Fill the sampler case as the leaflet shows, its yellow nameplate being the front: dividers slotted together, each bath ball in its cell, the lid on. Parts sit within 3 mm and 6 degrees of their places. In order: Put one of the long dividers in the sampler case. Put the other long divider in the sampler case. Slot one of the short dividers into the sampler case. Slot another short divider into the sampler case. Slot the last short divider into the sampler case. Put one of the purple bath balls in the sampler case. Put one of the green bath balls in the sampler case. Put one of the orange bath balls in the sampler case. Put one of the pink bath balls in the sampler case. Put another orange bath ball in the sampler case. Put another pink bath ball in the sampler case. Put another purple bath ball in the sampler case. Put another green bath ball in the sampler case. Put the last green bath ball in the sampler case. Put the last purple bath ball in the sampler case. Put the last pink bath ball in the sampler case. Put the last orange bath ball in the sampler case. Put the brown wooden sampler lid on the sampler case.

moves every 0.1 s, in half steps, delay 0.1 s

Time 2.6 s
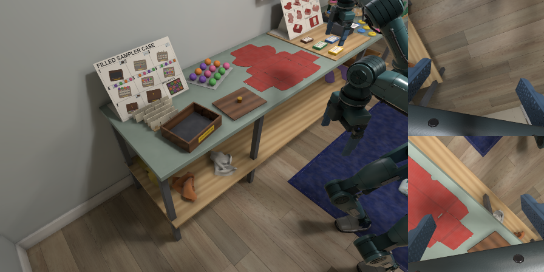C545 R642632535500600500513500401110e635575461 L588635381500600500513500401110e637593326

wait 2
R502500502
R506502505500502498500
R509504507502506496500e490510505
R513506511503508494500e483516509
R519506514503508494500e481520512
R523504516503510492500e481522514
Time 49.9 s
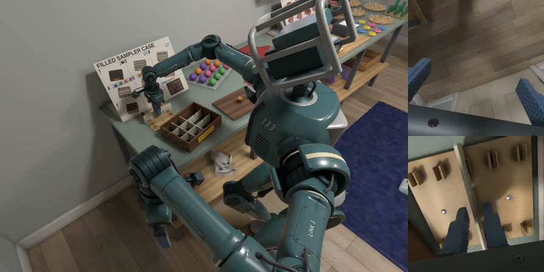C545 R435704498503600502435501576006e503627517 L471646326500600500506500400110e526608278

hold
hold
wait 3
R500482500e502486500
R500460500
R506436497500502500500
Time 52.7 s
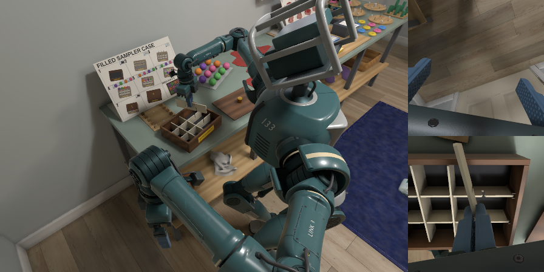C545 R481684485509600499549496587002e536628533 L471646326500600500506500400110e526608278

R535500489500528498500
R521500494500516498500
hold
hold
hold
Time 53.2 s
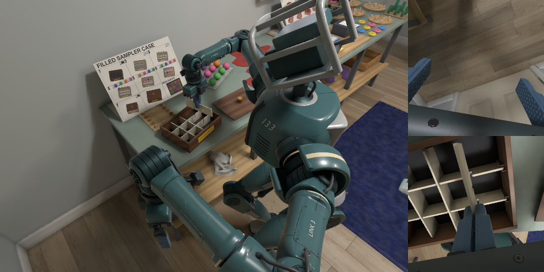C545 R487684483511599497563495578002e539630534 L471646326500600500506500400110e526608278

R500510500
R500518500498500500500
R498522500
R498522500
R496520502
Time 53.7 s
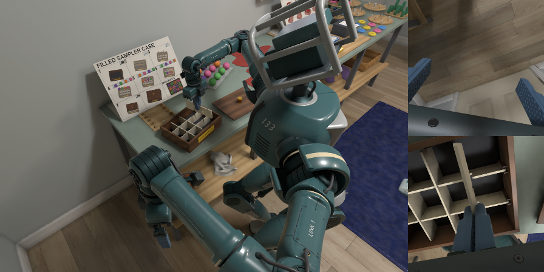C545 R487687483511599496563496578002e539630534 L471646326500600500506500400110e526608278

R496518504
R498516502502500504500
R500516500505500507500
R502522498507498509500
R500530498507498509500
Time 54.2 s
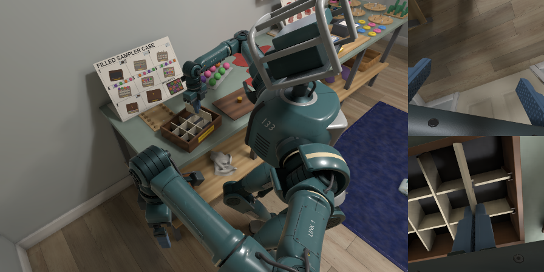C545 R486692484508600499563496578002e539631534 L471646326500600500506500400110e526608278

R502536498504500504500
R500538500
R500534500
R500532500
R500536500
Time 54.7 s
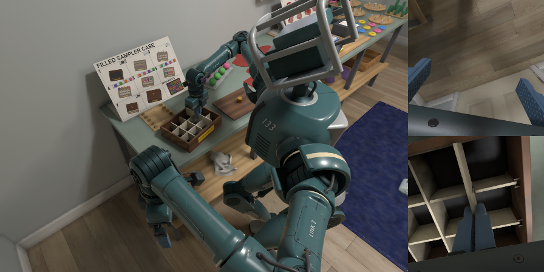C545 R487699483504600502562496578002e538631534 L471646326500600500506500400110e526607278

R500538500498500498518
hold
R498500498500500502500
hold
hold
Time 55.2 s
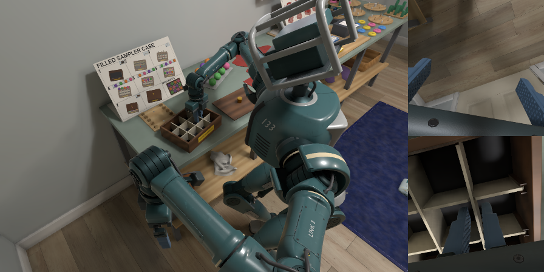C545 R486704483505600502562496578020e537632533 L471646326500600500506500400110e526608278

hold
hold
hold
R500484502
R502464502
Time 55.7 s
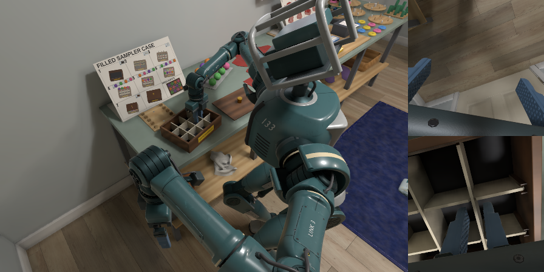C545 R486703483505600501562496578020e538632533 L471646326500600500506500400110e526608278

R502438500
R502416498
R502406498
R502410500
R500430500
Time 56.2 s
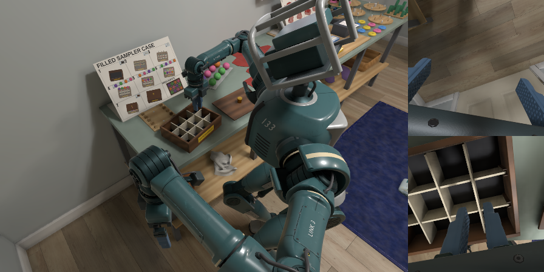C545 R487681483504600501562496578020e540630534 L471646326500600500506500400110e526608278

R500454500
R500478500
hold
R500500500
hold
B499500500
B495496500
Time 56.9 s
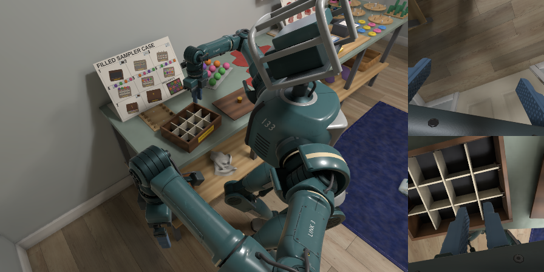C545 R487675483505600502562496578020e539629534 L471646326500600500506500400110e526608278

B487489501
B477482501
B469476502
B463471502
B459468502
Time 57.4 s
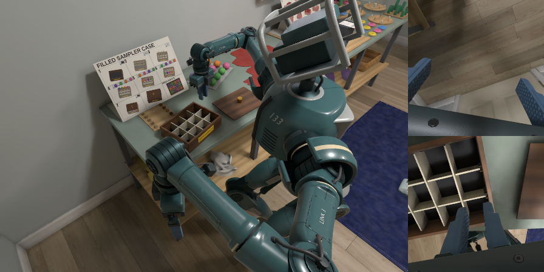C545 R498675494505600502562496578020e551629545 L484646336500600500507500400110e539608289

B458467502
B460468502
B463471502
B469476501
B477482501
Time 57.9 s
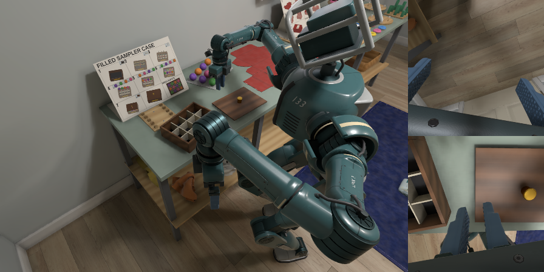C545 R518675511505600501561496579020e570629562 L504646354500600500508500400110e560608306

B486489501
hold
hold
hold
hold
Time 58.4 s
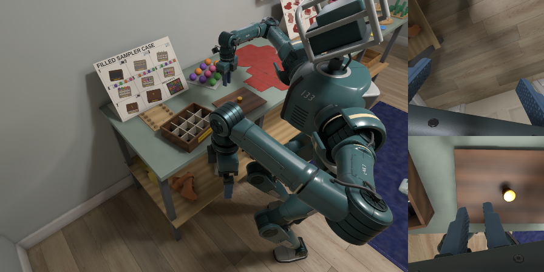C545 R521675514505600502561496579020e573629565 L507646356500600500508500400110e563608309

hold
hold
R498500504500500500533
R490502519
R480506540
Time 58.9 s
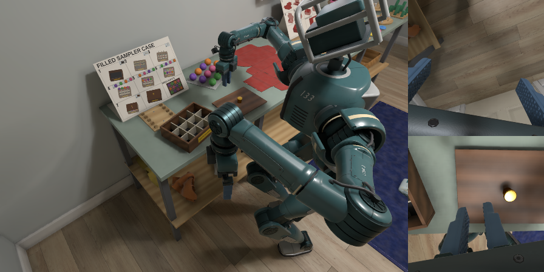C545 R520675515505600502561496579025e573630565 L507646357500600500508500400110e563608309

R466510567
R454514590
R447514600502500502500
R447514602
R447514602
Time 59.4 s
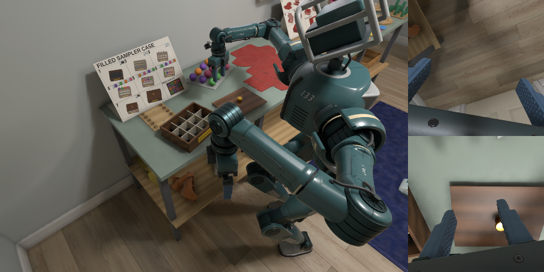C545 R509678536505600501561496579053e576631566 L507646357500600500508500400110e563608309

R447514602
R447516602504500502500
R447520600
R454536588
R462552571e465492489
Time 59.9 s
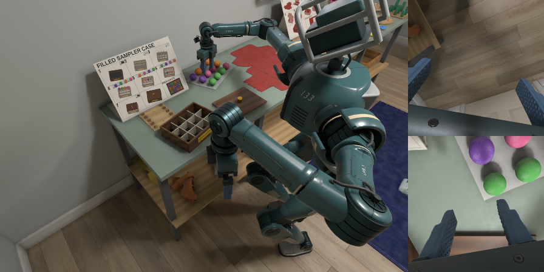C545 R495685564504600501561496579053e568630564 L507646357500600500508500400110e563608309

R474556544e473494492
R486546521
R495528506
hold
hold
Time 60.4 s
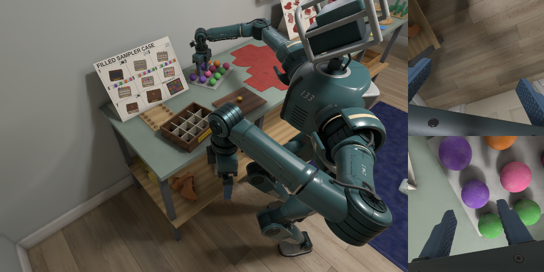C545 R491694571504600502561496579053e564629563 L507646357500600500508500400110e563607309

hold
R498500500500502500500
R500502500
R502518500
R504536500498500502500
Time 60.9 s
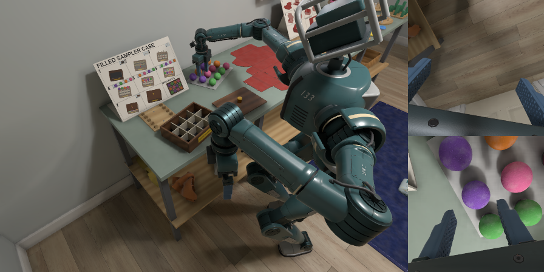C545 R491696570504600502562496578053e564630563 L507646357500600500508500400110e563607309

R504544500
R502540502
R500524500
hold
hold
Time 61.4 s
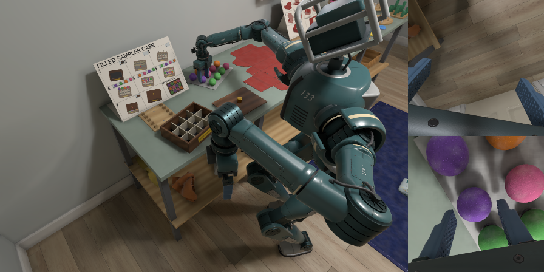C545 R492704571503600501562497578053e564631563 L507646357500600500508500400110e563607309

R500498500500502500486
hold
R500500500500500500500
hold
hold
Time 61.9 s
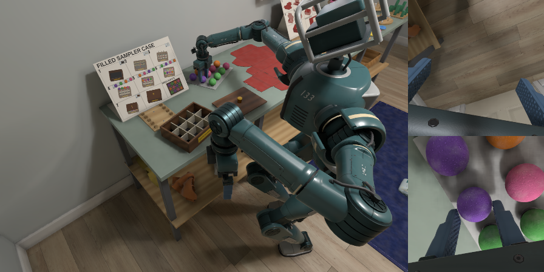C545 R492704571503600501563497578042e564631563 L507646357500600500508500400110e563607309

R500500500500500500495
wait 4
R498500500
hold
R498500500
hold
hold
R498480500
R498458498
R499434490500496500500
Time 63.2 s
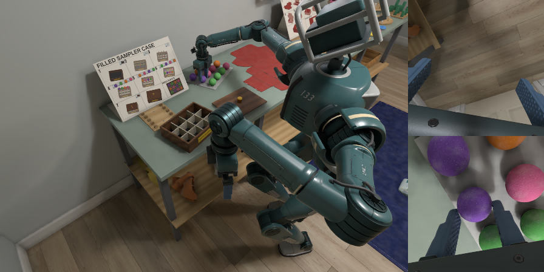C545 R491701570503600501562498578042e564630563 L507646357500600500508500400110e563607309

R494420477500490500500
R484434450500486500500
R477462424498482498500
R470484407498480498500
R467496399500480500500e457482482
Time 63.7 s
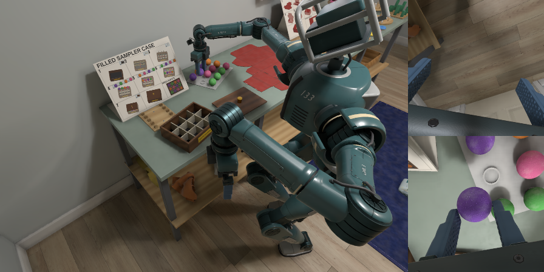C545 R487686555503600501551498586042e560628561 L507646357500600500508500400110e563607309

R465500395500480500500e454480478
R467500395498478500500e448482473
R467502395498478500500
R465500397498480500500
R465500395498480500500
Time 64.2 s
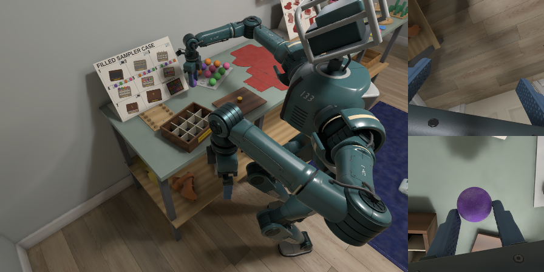C545 R478686530503600501535498594042e546623554 L507646357500600500508500400110e563608309

R467502395498478502500
R467500395498478502500
R467500397500480500500
R465500397500480500500
R467500397500478500500
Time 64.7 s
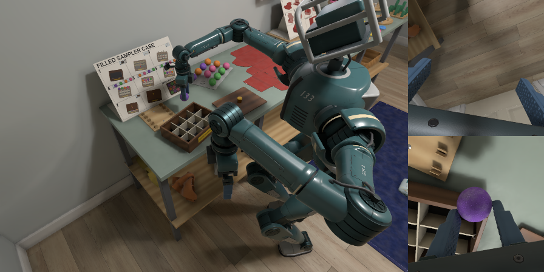C545 R468686498503600501514498599042e530622539 L507646357500600500508500400110e563608309

R467500397498478500500e446494427
R467502397498480502500
R467502397500480502500
R469500401500480500500
R475500421500484500500
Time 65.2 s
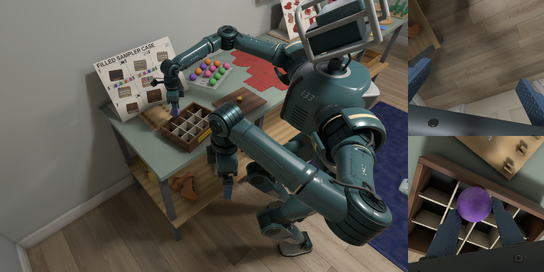C545 R460687473503600501496499600042e516622517 L507646357500600500508500400110e563607309

R482500448498488502500
R492500475
hold
hold
hold
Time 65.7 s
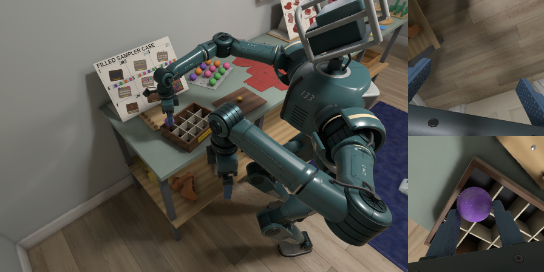C545 R457687463503600500489500599042e514623511 L507646357500600500508500400110e563607309

hold
R495512508502500500500
R493528515
R495546512502502500500
R497552506
R500542500502500502500
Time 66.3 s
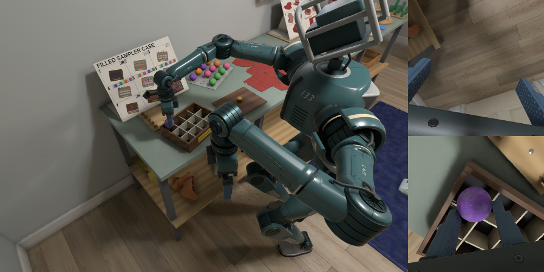C545 R456694466503600501490499599042e513627511 L507646357500600500508500400110e563607309

R500524500502500502510
R500510500500500500503
hold
R500502500500500500494
R500500500
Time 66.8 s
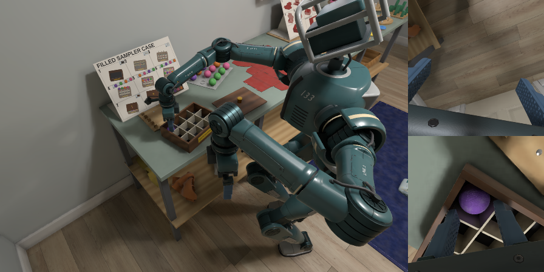C545 R456699466502600502490498599043e513628511 L507646357500600500508500400110e563607309

hold
hold
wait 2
R500474500500500500503
R502448502
R507440511
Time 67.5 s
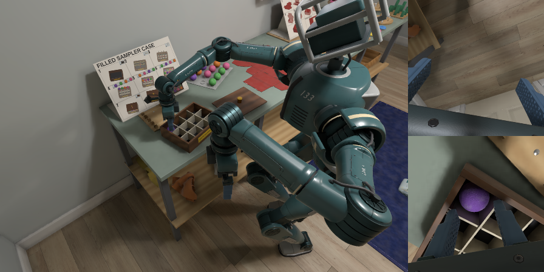C545 R456693466502600502490498599046e514626512 L507646357500600500508500400110e563607309

R514452525500500500507
R526474552
R537496578500502500500
R544508592e543494584
R544508594500502498500e549496581
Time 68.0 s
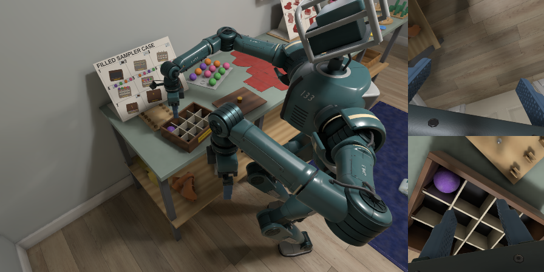C545 R464688482502600502491498600053e522622528 L507646357500600500508500400110e563608309

R546508594500502498500e553500577
R546508594500504500500
R546508594
R546508594
R546508594502502498500
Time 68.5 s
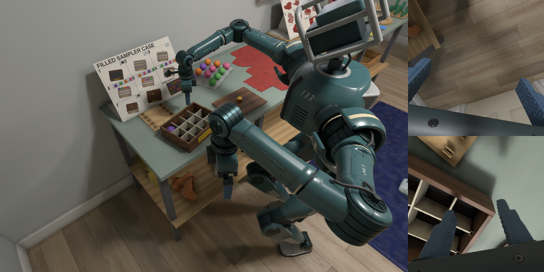C545 R477690507502600502493499600053e538623548 L507646357500600500508500400110e563607309

R546508594502504500500
R546508594
R546508596500502498500
R546508594500502498500
R544508594
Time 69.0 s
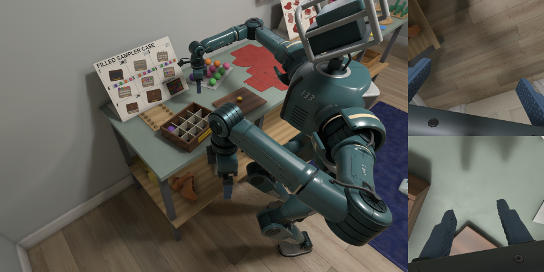C545 R489692533502600501495499600053e558628560 L507646357500600500508500400110e563607309

R546508594502502500500
R546510596502504500500
R546508594
R544508590500502500500
R534506569500502500500
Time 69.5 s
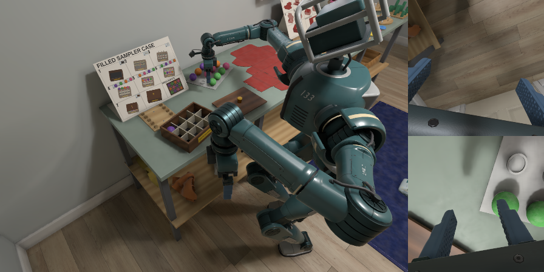C545 R501694558502600501497499600053e576632566 L507646357500600500508500400110e563607309

R522504546502502498500
R510502523
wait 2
R500500500
R500502500
R500518500498500500500
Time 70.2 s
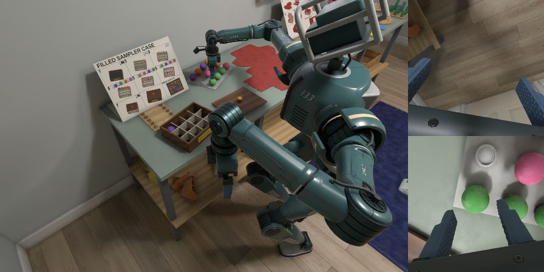C545 R504694565503600502498498600053e578633566 L507646357500600500508500400110e563607309

R500536498
R500544498
R500540500
R500524500
R500508500
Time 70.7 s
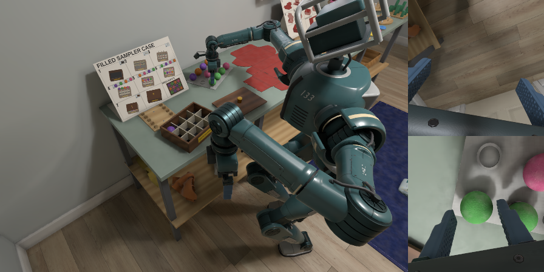C545 R505704564503600501498499600053e577633566 L507646357500600500508500400110e563607309

hold
R500500500500500500486
hold
hold
hold
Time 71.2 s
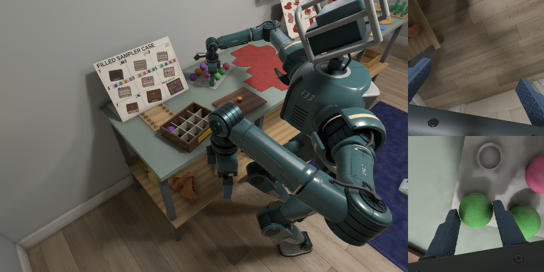C545 R505704564503600501498499600043e577633566 L507646357500600500508500400110e563607309

hold
R500500500500500500495
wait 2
R500482500
R500460498
R495436490500504500500
R490426479500508500500
R478440452500512500500
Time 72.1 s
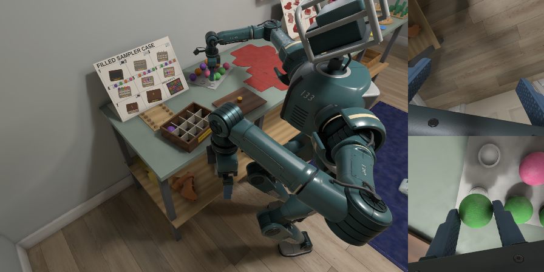C545 R503692562503600501501499600043e578633566 L507646357500600500508500400110e563607309

R468464429498518500500
R460484412498520500500e447480489 Le500502500
R456496406500520500500
R454498404500520500500
R454504402498522500500
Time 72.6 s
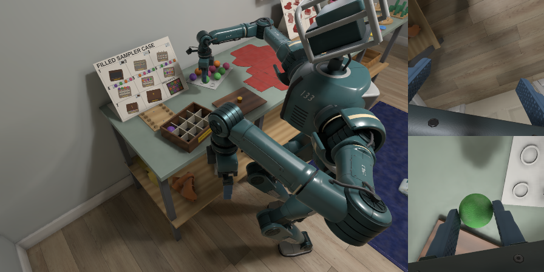C545 R493687539503600502519498598043e563628562 L507646357500600500508500400110e563608309

R454502404498522500500
R454500404498520500500
R454500404500520500500
R454500404500522502500
R456500404498522502500e428482446
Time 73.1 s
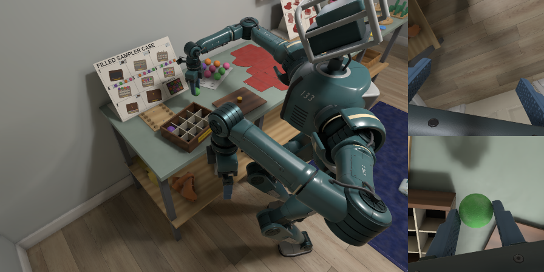C545 R480688513503600502539497592043e543624552 L507646357500600500508500400110e563608309

R456500404498520500500
R454500404500520500500
R456502404500522500500
R456500406500522500500
R458500410500520502500
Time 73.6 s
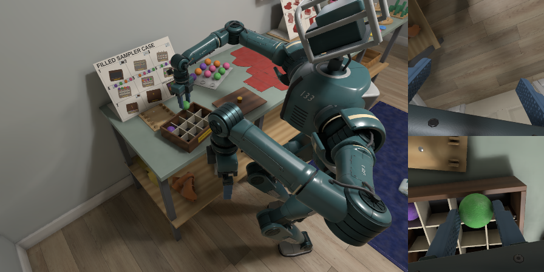C545 R467688485503600502558497581043e525621533 L507646357500600500508500400110e563608309

R466502429498514502500
R478500454498510500500
R490498477
hold
hold
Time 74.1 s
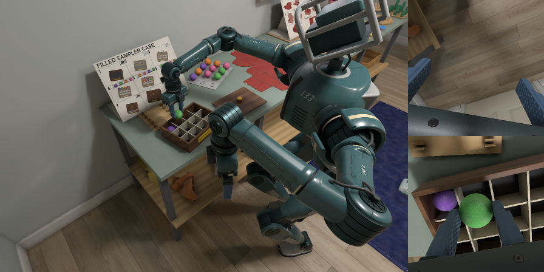C545 R463688476503600501563497578043e519622524 L507646357500600500508500400110e563608309

R500500502
R498502502
R498516502502500500500
R498532500
R500540500
R500542500
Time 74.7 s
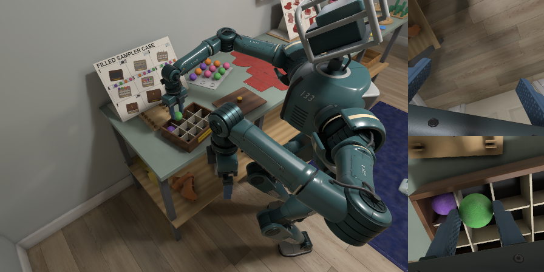C545 R463694476503600502563496578043e518624523 L507646357500600500508500400110e563608309

R500532500
R500520500500500502510
R500508500500500502503
hold
hold
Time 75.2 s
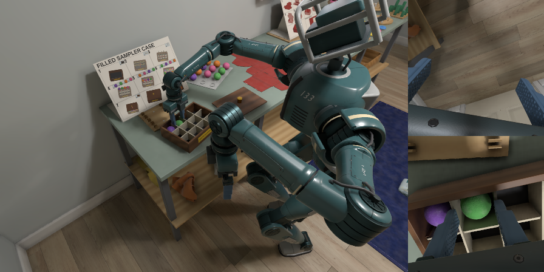C545 R463699476502600502563497578046e518627523 L507646357500600500508500400110e563608309

R500500500
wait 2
R500474500
R502448502
R511442509502498500500e511466513
R524452522502498500508e520468528
R544476544502498502500
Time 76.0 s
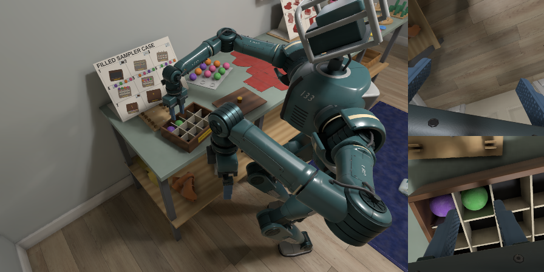C545 R464689477502600503562497578046e521620526 L507646357500600500508500400110e563608309

R563498562502498502500
R572508573502496502500
R576508575504496504500
R578510575504496504500
R576512575504496502500
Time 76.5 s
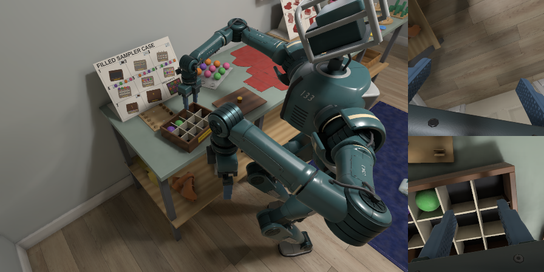C545 R482689495498600505560497580054e538621548 L507646357500600500508500400110e563608309

R576512577504496502500
R573510579504496502500
R565508582504496502500
R556510589504496502500
R542510598504496502500
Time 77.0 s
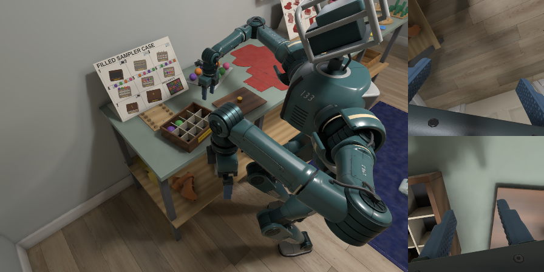C545 R501691517495600507557497582054e564629563 L507646357500600500508500400110e563608309

R525508603504496504500
R505506605504496504500
R489504605504496502500
R475504604504496502500
R467504604504498504500
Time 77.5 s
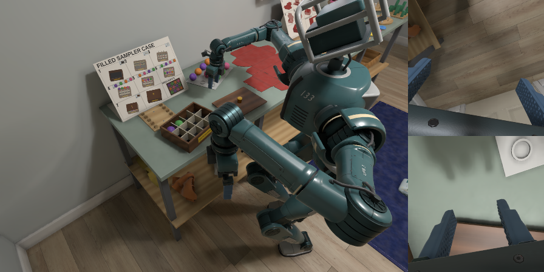C545 R504693544492599508553497584054e580634566 L507646357500600500508500400110e563608309

R461502603504498504500
R459500603506496505500
R457502601506496505500
R457502599504496504500
R457502599504496504500
